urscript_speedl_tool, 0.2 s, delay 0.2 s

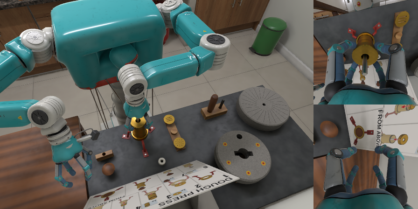R -233 601 180, 25 82 -51, -51 -34 -79, 58, tips 0 -36 123, 36 0 123, 0 36 123, -36 0 123. L -68 613 376, 0 100 0, 59 0 81, 59, tips 0 36 123, 37 0 123, 0 -37 124, -36 0 123. Base. Camera 769, 0 81 59, 100 0 0

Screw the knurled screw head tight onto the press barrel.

speedl(in_tool([0.000, 0.000, 0.000, 0.00, 0.00, 0.00]), a=5) # right
rq_move(137) # right
set_thumb([0.000, 0.000, 0.000]) # right
set_index([0.000, 0.000, 0.000]) # right
set_middle([0.000, 0.000, 0.000]) # right
set_ring([0.000, 0.000, 0.000]) # right
speedl(in_tool([0.000, 0.000, 0.000, 0.00, 0.00, -2.15]), a=5) # left
rq_move(119) # left
set_thumb([0.000, 0.000, 0.000]) # left
set_index([0.000, 0.000, 0.000]) # left
set_middle([0.000, 0.000, 0.000]) # left
set_ring([0.000, 0.000, 0.000]) # left
set_base([0.000, 0.000, 0.00])
